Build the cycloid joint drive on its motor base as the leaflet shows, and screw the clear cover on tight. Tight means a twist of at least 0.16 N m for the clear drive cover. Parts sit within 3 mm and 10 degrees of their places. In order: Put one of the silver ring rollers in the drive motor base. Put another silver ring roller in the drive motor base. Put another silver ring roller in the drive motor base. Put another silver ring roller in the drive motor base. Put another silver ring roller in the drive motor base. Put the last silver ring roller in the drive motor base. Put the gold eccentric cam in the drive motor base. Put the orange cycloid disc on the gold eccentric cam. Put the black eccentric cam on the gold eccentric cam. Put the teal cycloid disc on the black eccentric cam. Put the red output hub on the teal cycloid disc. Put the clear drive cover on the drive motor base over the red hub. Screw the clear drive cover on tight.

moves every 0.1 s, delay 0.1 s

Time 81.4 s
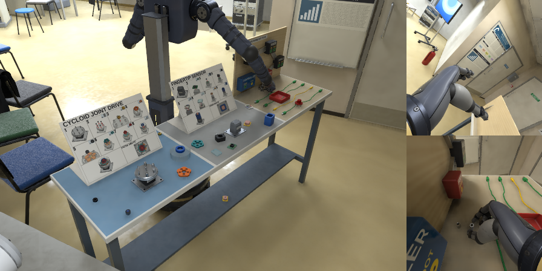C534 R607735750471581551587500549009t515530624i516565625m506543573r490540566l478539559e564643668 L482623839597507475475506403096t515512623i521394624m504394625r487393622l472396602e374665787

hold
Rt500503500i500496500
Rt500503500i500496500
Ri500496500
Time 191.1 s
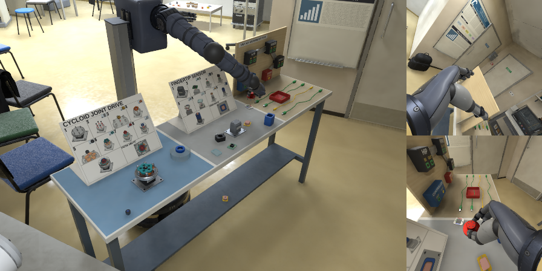C534 R571700657473581553589500546011t515529624i515565626m507545563r490543556l478542550e512614587 L481623783583507445444506417096t515512623i521394624m504394625r487393622l472396602e360665769

B500500444
R499499499 L500499499 B500500439
B500500434
B500500430
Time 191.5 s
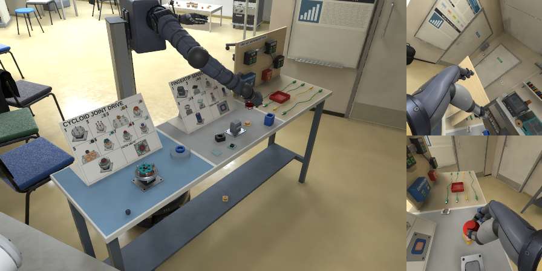C534 R564700629483581556596500529011t515529624i515565626m507545563r490543556l478542550e494614572 L498623769572507431430506428096t515512623i521394624m504394625r487393622l472396602e376665776

B500500426
B500500423
R500500500 B500500420
B500500419
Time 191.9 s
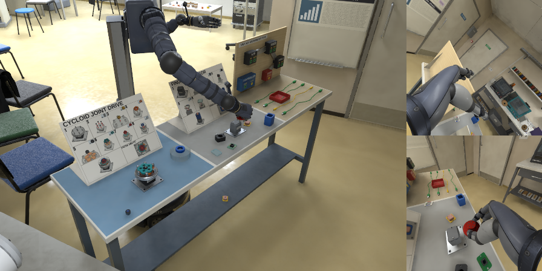C534 R547700595497581559600500506011t515529624i515565626m507545563r490543556l478542550e467614556 L516623747554507416416506446096t515512623i521394624m504394625r487393622l472396602e398665782

B500500418
B500500418
L500500500 B500500418
B500500419
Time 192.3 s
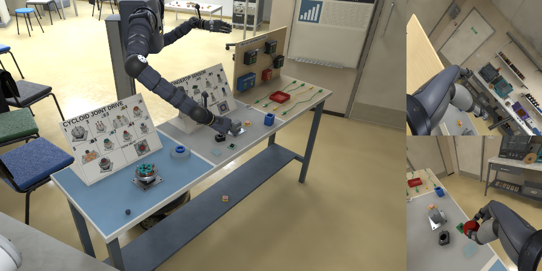C534 R521701564511581558598500481011t515529624i515565626m507545563r490543556l478542550e434614546 L528623718531507405405506469096t515512623i521394624m504394625r487393622l472396602e424665782

B500500420
B500500422
B500500426
B500500430
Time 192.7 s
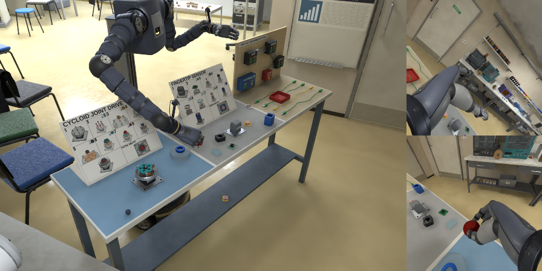C534 R489700540525581553591500458011t515529624i515565626m507545563r490543556l478542550e400614544 L534623689507507400400506493096t515512623i521394624m504394625r487393622l472396602e448665776

B500500434
B500500439
B500500444
L500500501 B500500450
